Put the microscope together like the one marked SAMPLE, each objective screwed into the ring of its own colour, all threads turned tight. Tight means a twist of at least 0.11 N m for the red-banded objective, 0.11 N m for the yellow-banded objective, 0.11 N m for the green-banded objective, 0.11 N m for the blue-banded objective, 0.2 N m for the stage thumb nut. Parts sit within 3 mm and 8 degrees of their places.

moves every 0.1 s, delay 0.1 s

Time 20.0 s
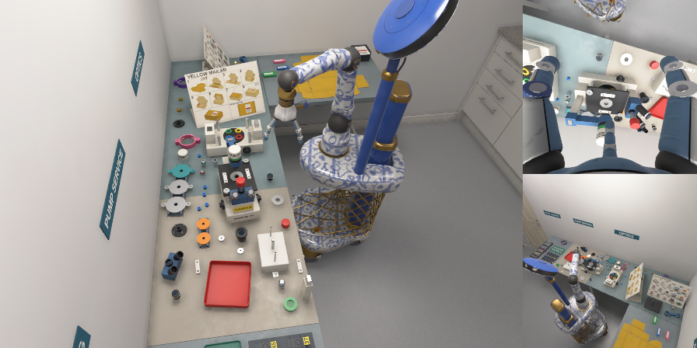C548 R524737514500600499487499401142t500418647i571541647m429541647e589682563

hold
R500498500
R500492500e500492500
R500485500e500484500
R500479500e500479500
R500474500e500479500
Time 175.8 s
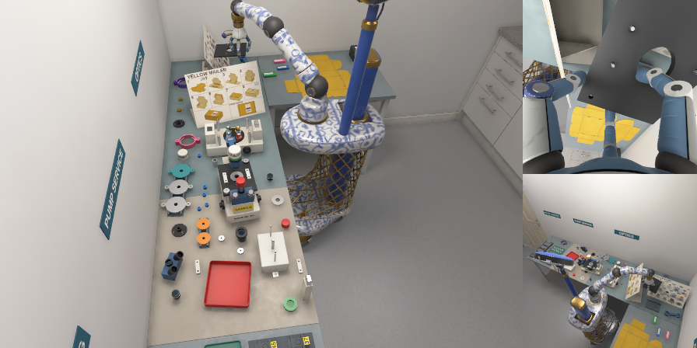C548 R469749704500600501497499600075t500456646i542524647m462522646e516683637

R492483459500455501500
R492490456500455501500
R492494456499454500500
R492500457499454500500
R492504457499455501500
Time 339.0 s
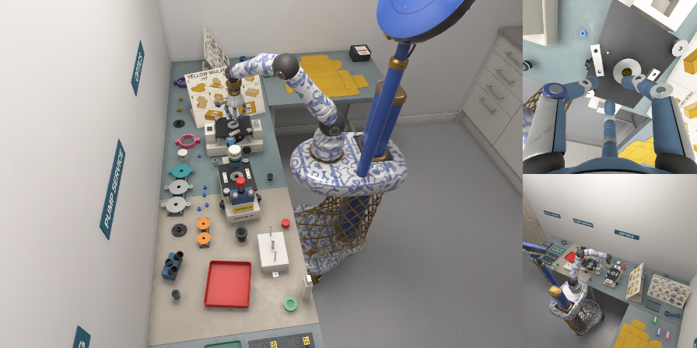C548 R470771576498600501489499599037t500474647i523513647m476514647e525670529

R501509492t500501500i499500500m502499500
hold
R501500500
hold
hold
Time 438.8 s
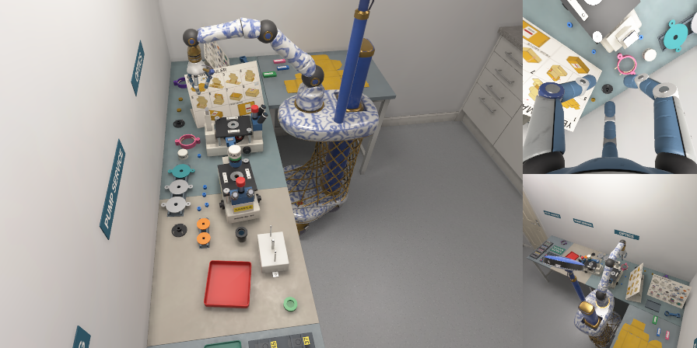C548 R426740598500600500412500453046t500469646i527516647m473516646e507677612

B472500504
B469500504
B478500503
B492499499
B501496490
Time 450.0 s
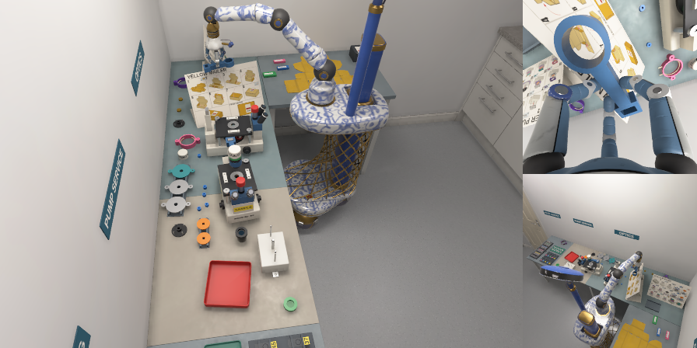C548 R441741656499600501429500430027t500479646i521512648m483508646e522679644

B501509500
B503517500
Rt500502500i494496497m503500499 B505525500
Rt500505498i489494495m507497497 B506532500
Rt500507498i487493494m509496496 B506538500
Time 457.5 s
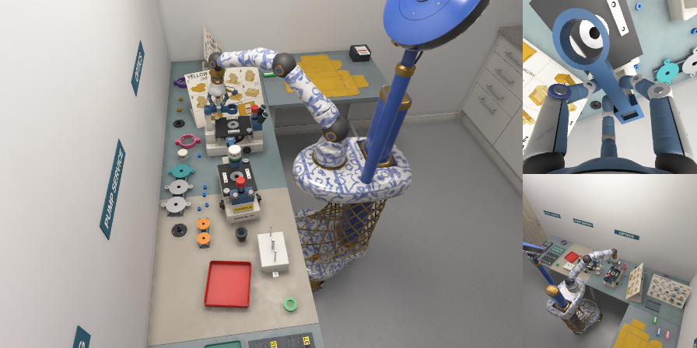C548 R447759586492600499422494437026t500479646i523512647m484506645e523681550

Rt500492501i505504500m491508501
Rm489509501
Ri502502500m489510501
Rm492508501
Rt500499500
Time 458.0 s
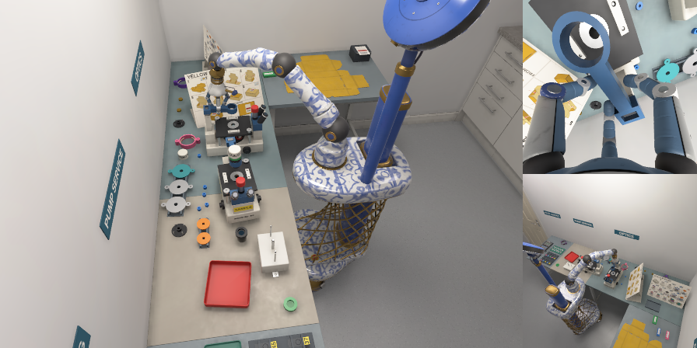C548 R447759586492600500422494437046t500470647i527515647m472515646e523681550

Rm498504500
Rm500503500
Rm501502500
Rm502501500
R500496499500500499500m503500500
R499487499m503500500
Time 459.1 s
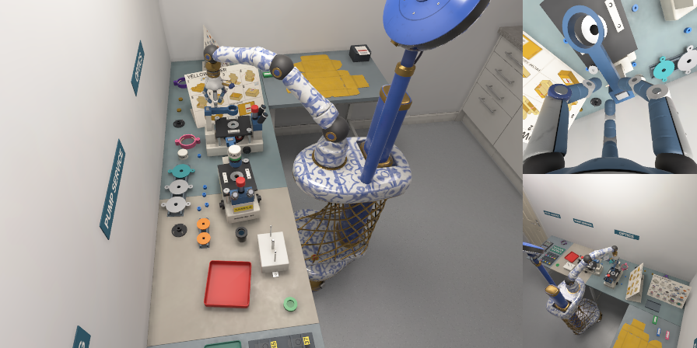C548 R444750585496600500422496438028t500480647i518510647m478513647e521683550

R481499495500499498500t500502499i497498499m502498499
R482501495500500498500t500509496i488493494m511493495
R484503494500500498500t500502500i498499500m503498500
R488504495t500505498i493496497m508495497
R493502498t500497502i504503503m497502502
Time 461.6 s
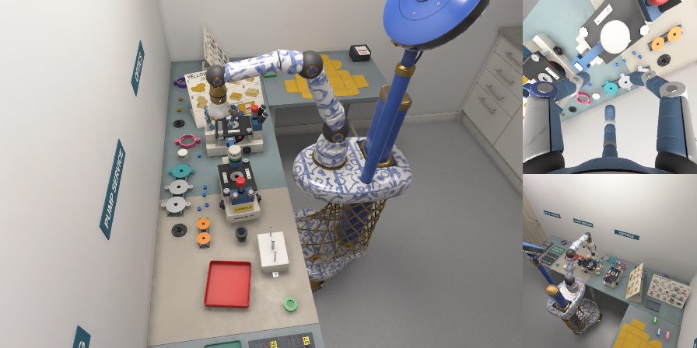C548 R461725503497600503418499443064t500460647i535520647m465520647e543661516

R520494440501502501500
R520499440500502501500
R520506440500502501500
R518514442501502500500
R517523444501502500500
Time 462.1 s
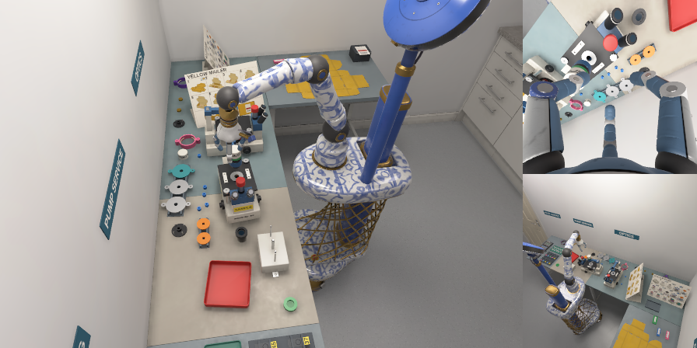C548 R473727467495600506415499447064t500460647i535520647m465520647e546661505

R516532449500502501500
R514540456
R511548463500501501500
R507554471500502501500
R505558478500502501500
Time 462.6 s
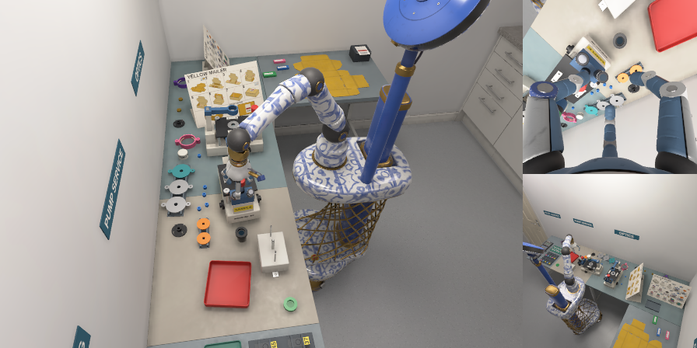C548 R480750444494600508413499450064t500460647i535520647m465520647e540666494

R503561485500501501500
R501562490500501501500
R499562495
R498559499
R497553501
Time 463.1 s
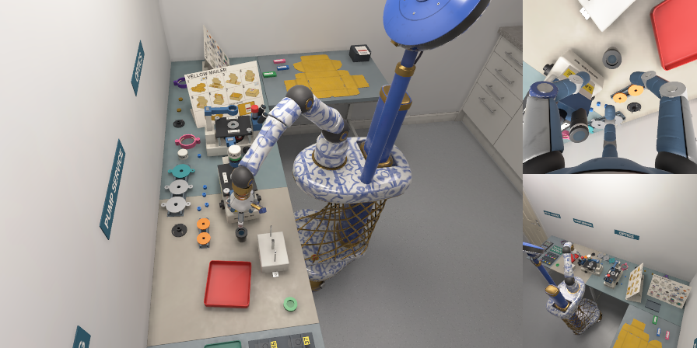C548 R481780438494599509413499451064t500460647i535520647m465520647e533675485

R497542502
R499527503
R500515502
R499510501
R499509501
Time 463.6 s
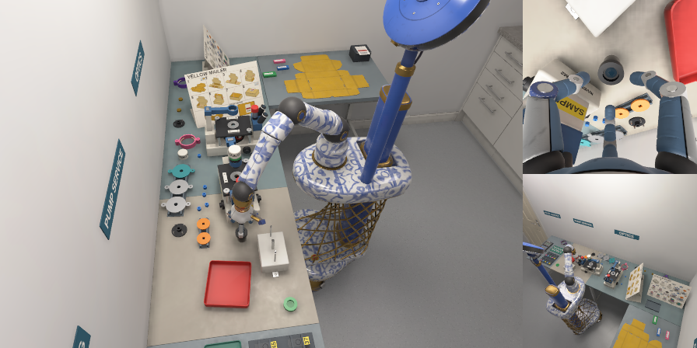C548 R480798439493599508413498451064t500460647i535520647m465520647e527683480

R499505501
hold
hold
R499509500
R499519500
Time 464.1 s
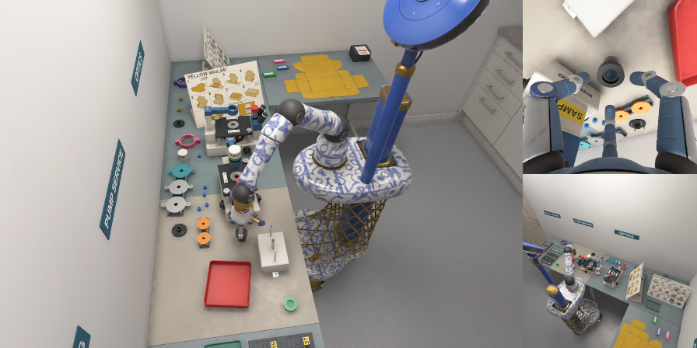C548 R480799439493599508413498451064t500460647i535520647m465520647e526684479

R499522500
R500519501
R500515501
R500511501
R500506501
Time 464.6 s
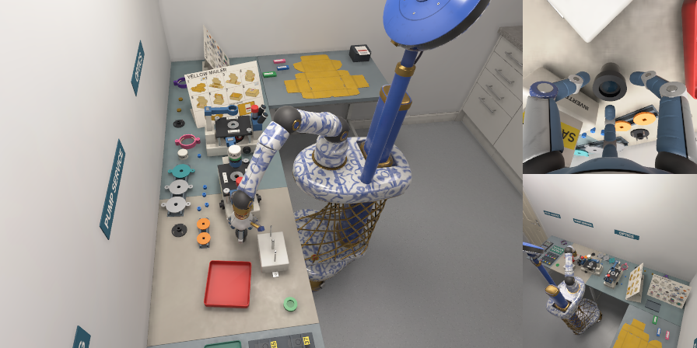C548 R479810439493599508413498451064t500460647i535520647m465520647e523690476

R500502500
R500500500
Rt500503500i498498500m503498500
Rt500505500i496497500m505497500
Rt500505500i496497500
Rt500505500i496498500m505497500
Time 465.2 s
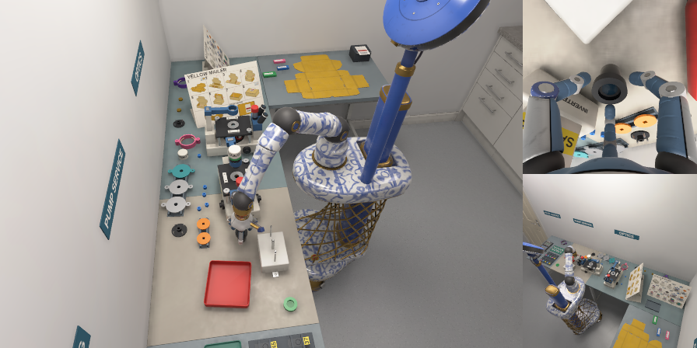C548 R479811439493599508413498451058t500463647i533519647m468519647e523691476

Rt500505500i496498500m505497500
Rt500505500i496498500m505497500
Rt500505500i496498500m505497500
Rt500501500i499500500m501499500
Rt500507497i492495497m509494496
Rt500513495i484490493m517490492
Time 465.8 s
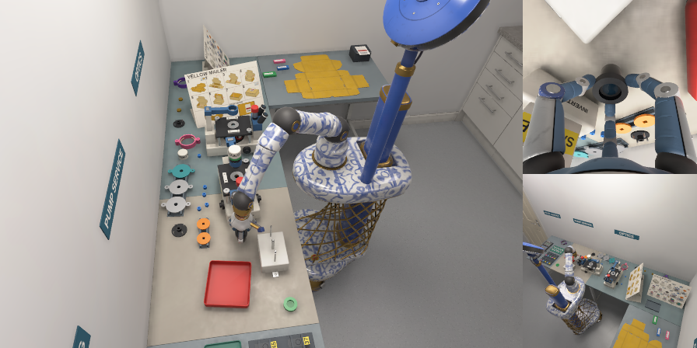C548 R479811439493599508413498451049t500468647i529517647m472516648e523691476

Rt500517493i478487490m522487489
Ri479488491m521487490
Rm520488491
hold
hold
R500488500
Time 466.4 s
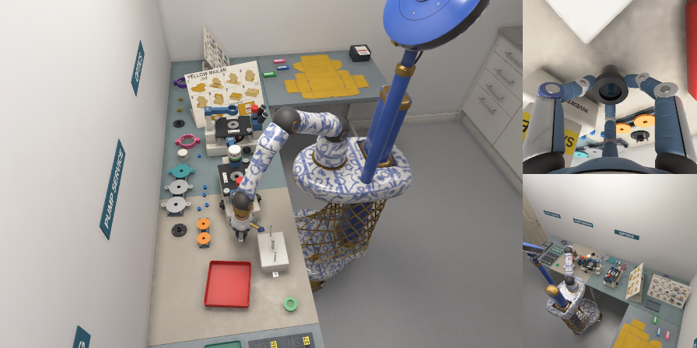C548 R479811440493599508413498451045t500470646i527515646m475516646e523691476

R501473499500501500500
R502457498
R503445497500502500500
R503438497500504500500
R504436498500506500500
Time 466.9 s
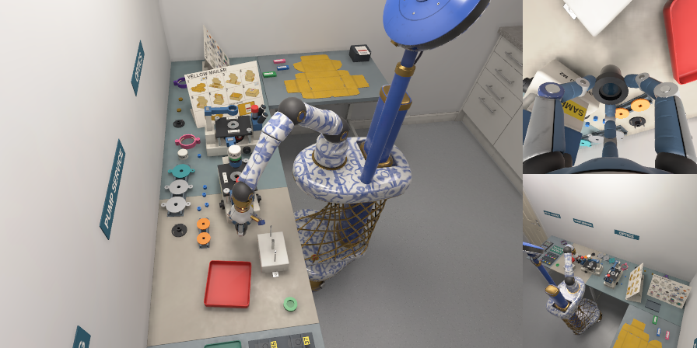C548 R480793439493599508412498453045t500470646i527515646m475516646e528681481

R503435499500509500500
R503435501500510500500
R503436503499511500500i479490491m519487491
R503435506499512500500
R502436510500513500500
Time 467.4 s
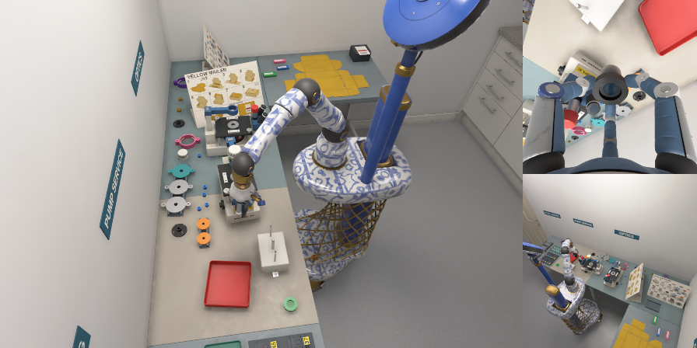C548 R482755439494600507405496469045t500470646i527516646m474515646e542667490

R501437515500514500500
R500441523500514500500
R498447532500514500500
R496461545500515500500
R495479555500515500500
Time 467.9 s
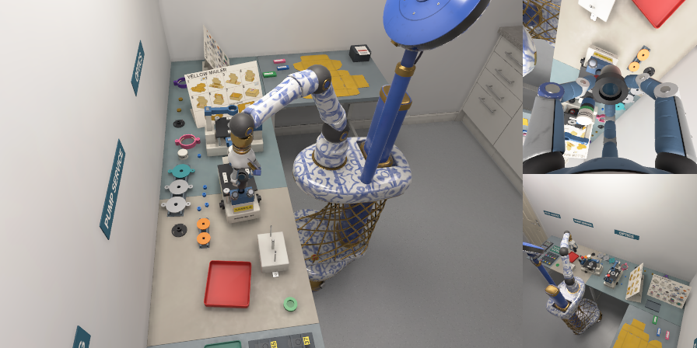C548 R483726449495600508400496492045t500470646i527516646m474515646e548662497

R493494561500515500500
R492503563500515500500
R492507564500516500500
R493508563500516500500
R493508563500515500500
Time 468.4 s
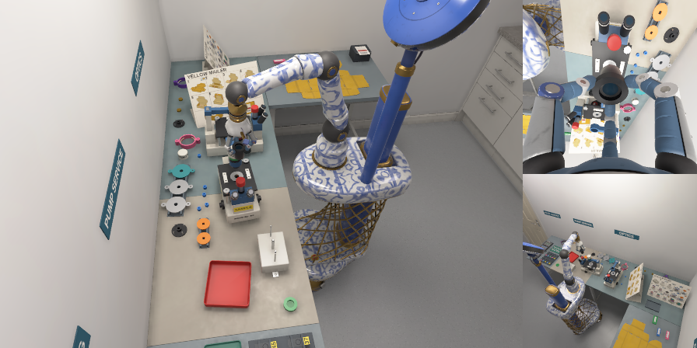C548 R479723485497600507403496524045t500470646i527516646m474515646e557656511

R492508564500515501500
R492508564501515501500
R492507563501514500500
R493508563501513500500
R492508564501513501500
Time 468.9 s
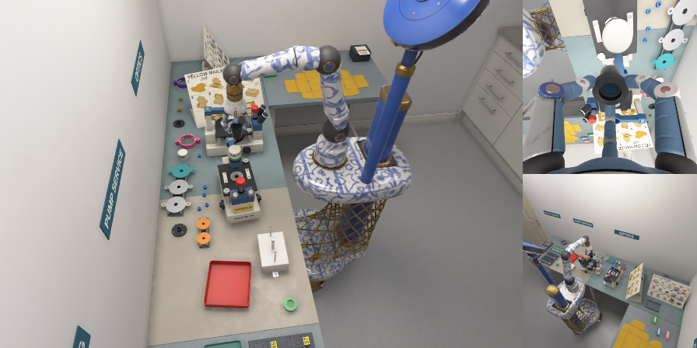C548 R475727516499600507412496547045t500470646i527516646m474515646e556656516

R493509563500512501500
R493509563500511500500
R492510562501510500500
R492511562501510500500i480488491
R492512562501508501500
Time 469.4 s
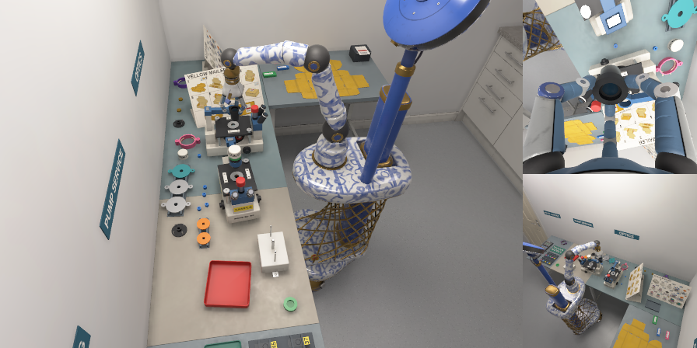C548 R471733554500600507426496567045t500470646i527516646m474515646e545660524

R493512561501506501500
R494512553
R495512542
R497510526
R498507514
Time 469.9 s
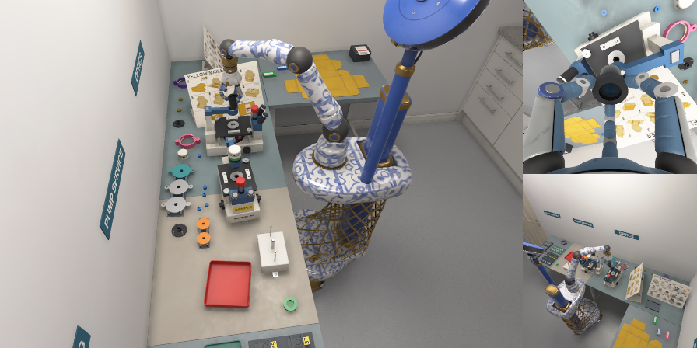C548 R467739581501600507431495572045t500470646i527515646m474515646e535666532

R499506509
R499506508
R499503505
hold
hold
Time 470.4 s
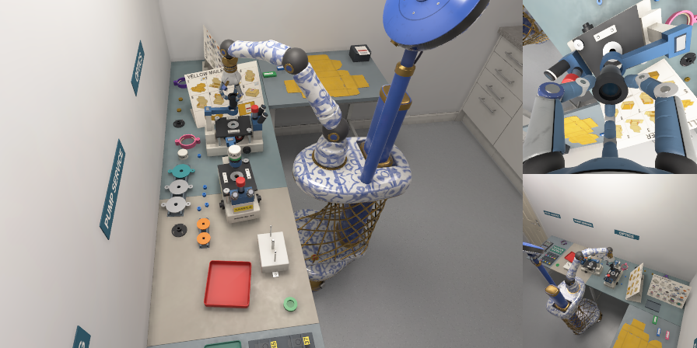C548 R467743587500600508431494572045t500470646i527515646m474515646e532668535

R499502500498500502500
R498505500496500503500
R498507500
R499508500499500501500
R500508500
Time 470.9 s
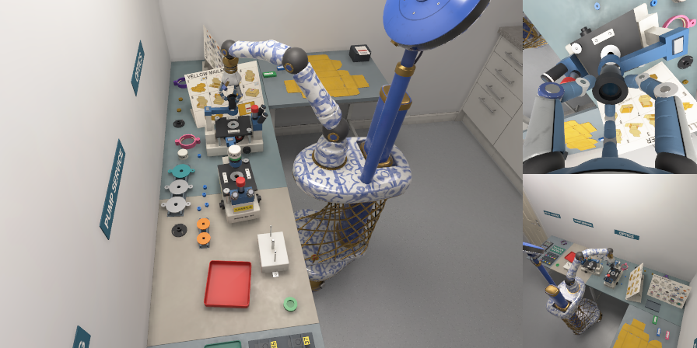C548 R466745587498600505431495572045t500470646i527515646m474515646e532669536

R500508500
R500505500
hold
hold
hold
R500500500
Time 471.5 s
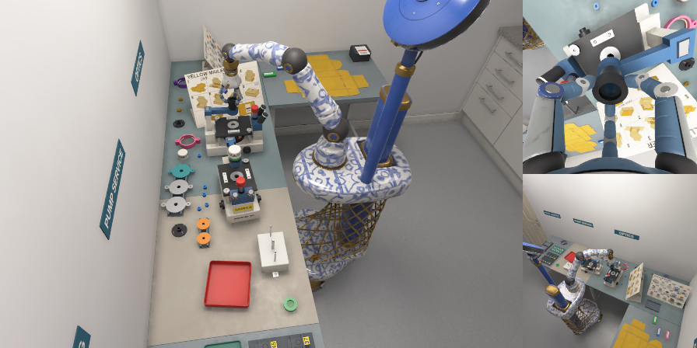C548 R466748587497600504431495572045t500470646i527515646m474515646e532669537

R500503500
R500509500
R499514500
R499515500
R499515500
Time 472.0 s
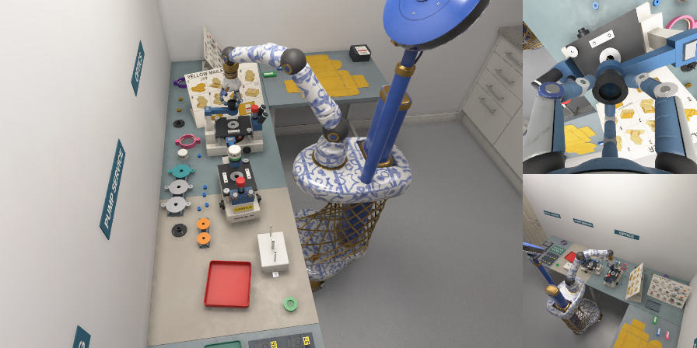C548 R465753587497600504431495572045t500470646i527515646m474515646e531670537

R500514499
R500510499
hold
hold
hold
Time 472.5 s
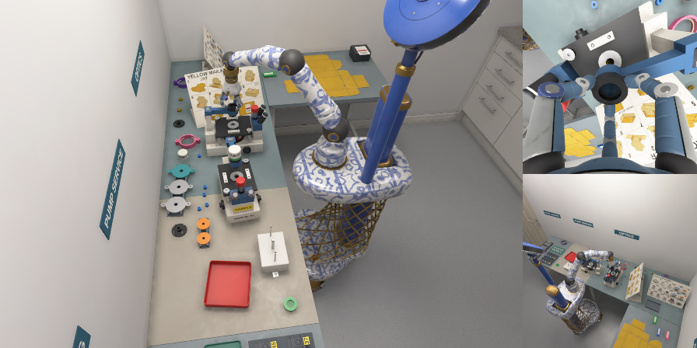C548 R465757587497600504431495572045t500470646i527515645m474515646e529671537

R500502500t500508498i490494497m510494497
Rt500501500i499500500m501500500
Rt500499500i501501500m499500500
Rt500499499i502501500m499501499
Rt500498499m499501499
Rt500498500i503502501m499501500
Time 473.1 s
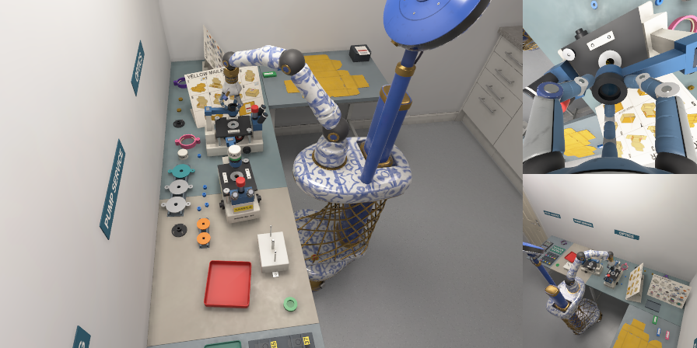C548 R465758587496600504431495572048t500467646i527515645m472516646e529671537

Rt500494500i508505501m494504500
Ri510506502
Rt500496500i511506502m496503500
Ri511506503
Ri511506503
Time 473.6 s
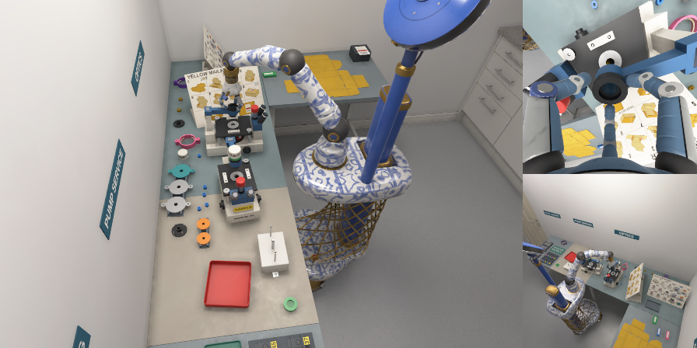C548 R465757587497600504431495572060t500461646i531518645m466520646e529671537

Ri510506503
Ri510506503
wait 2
Ri508505502
hold
R499501500t500498500m499500500
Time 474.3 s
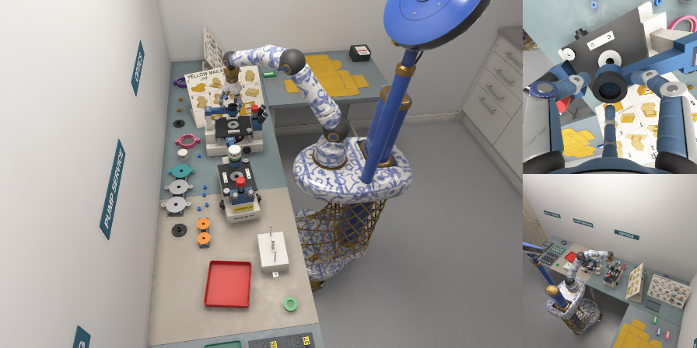C548 R465757587496600504431494572064t500461646i536521647m466520646e530671537

R500489499i507505501
R502474498500500500500t500499501
R505457491i497499499
R507448482500499500500i493496499
R510451467500496499500
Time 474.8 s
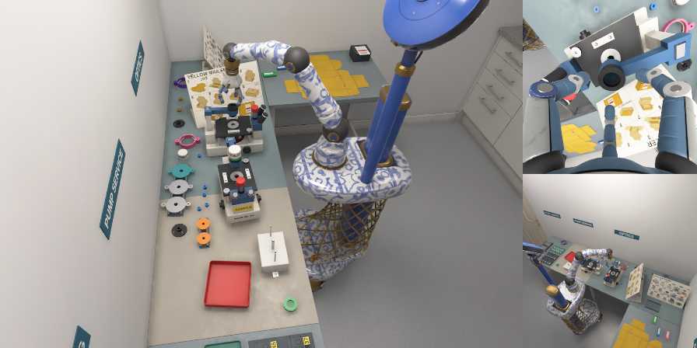C548 R467744584495600504430494572069t500460647i541524648m465520646e534668536

R514460455500493499500i496497499
R517472446500491499500
R518483442500489499500
R517492439500487498500
R518498437500486498500
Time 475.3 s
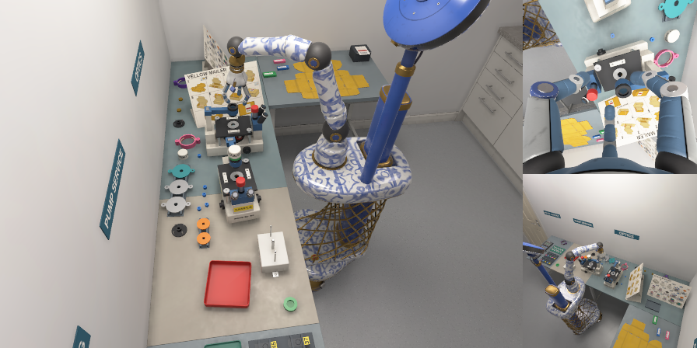C548 R475727558495600504420494560065t500460647i535520647m465520646e551658525

R518503437499486498500
R518507438499485498500
R517510438499484499500
R517512439499483499500
R518514439499482498500
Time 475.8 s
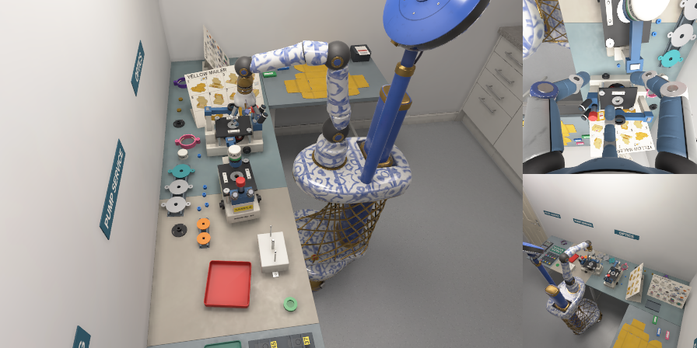C548 R484730524496600504406495535065t500460647i535520646m465520646e566654519

R517515440499482499500
R517516440499482499500
R517517439499481499500
R516518440499481499500
R516520441499481499500
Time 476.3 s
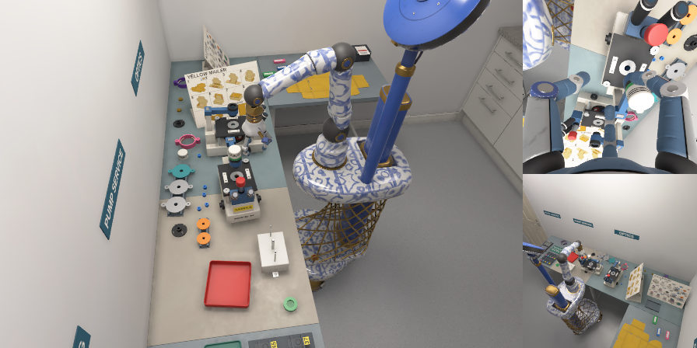C548 R495740488497600503400497498065t500460647i535520646m465520646e568653515

R516520441499481499500
R516520441499481499500
R516521441499480499500
R516522441499480499500
R516522442499482499500
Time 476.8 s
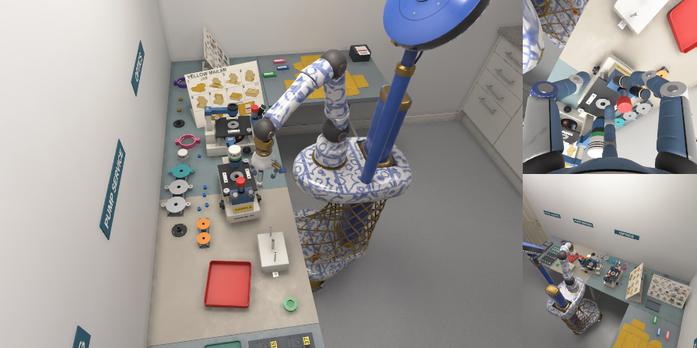C548 R504751455498600502408499462065t500460647i535520646m465520646e559656506

R516522442499482499500
R516523442499482499500
R515524442498482500500
R515525442498483500500
R515526442499484499500
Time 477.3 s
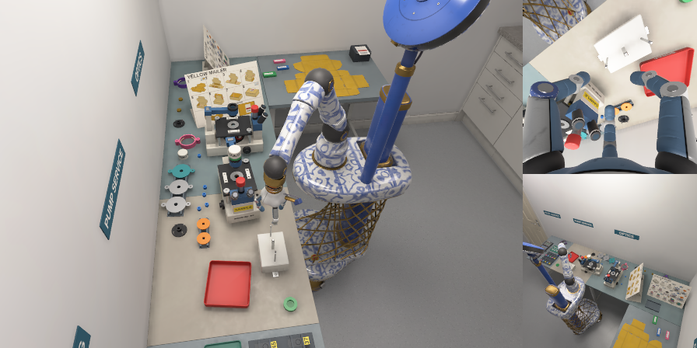C548 R513764424499600501425500434065t500460647i535520646m465520646e547665488

R515527443499485499500
R515528444498486500500
R515529445498487500500
R514532445499488500500
R513534446499489500500
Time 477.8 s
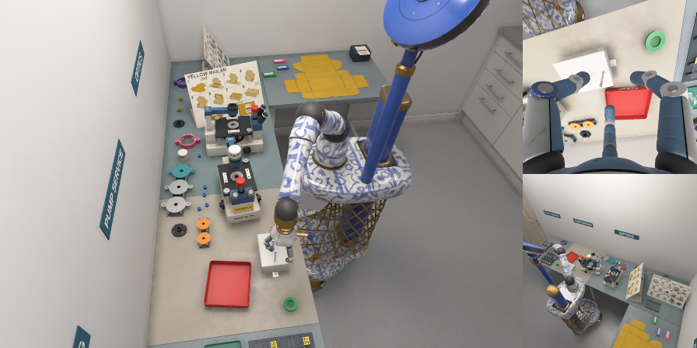C548 R522779394500600501445501417065t500460647i535520646m465520646e541684465

R513536448499490501500
R512540453498494501500
R510542459498497501500
R506536471
R502527483
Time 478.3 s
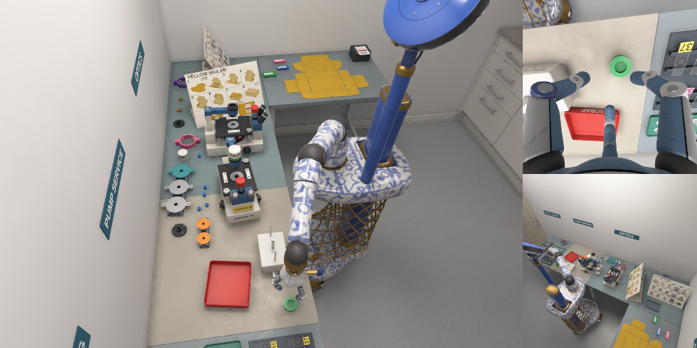C548 R528800370500600501454500411065t500460647i535520646m465520646e545712446

R500518492
R500514496
R500512497
R500510497
R500506499500500500500
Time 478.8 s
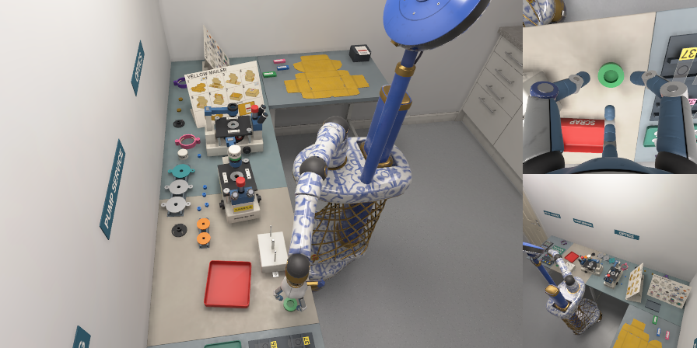C548 R529807367499600500454500411065t500460647i535520646m465520646e546720443

hold
hold
R498509500
R497519499
R498522499
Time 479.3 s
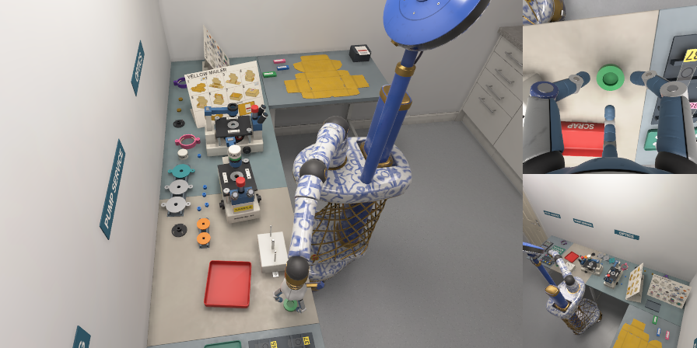C548 R528811367500600500454500411065t500460647i535520646m465520646e546721443

R499520500
R500515500
R500512500
R500506500
hold
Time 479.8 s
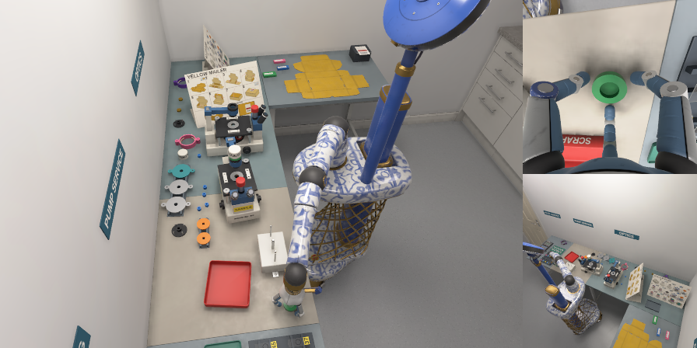C548 R528820367499600500454500411065t500460647i535520646m465520646e546729441

hold
Rt500504499i498499500m502499500
Rt500506499i496498500m504498500
Rt500505500
Rt500504500i496498500m504498500
Rt500504500i496498500m504498500
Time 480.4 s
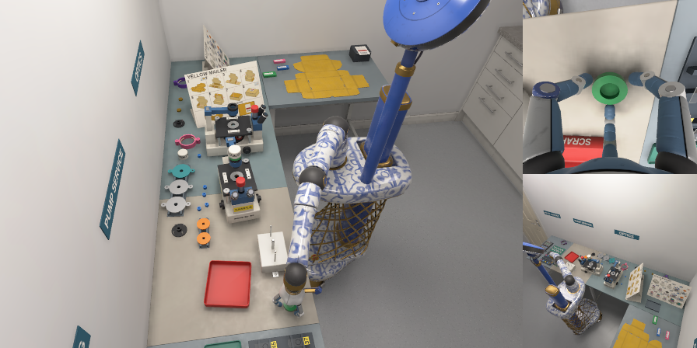C548 R528820367499600500454500411056t500465646i532519647m469518646e546729441

Rt500505500i496498500
Rt500505500i496498500m503498500
Rt500504500i496497500m503498500
Rt500501500i498498500m502499500
Rt500505498i493495497m507496498
Rt500510496i488493495m512493495
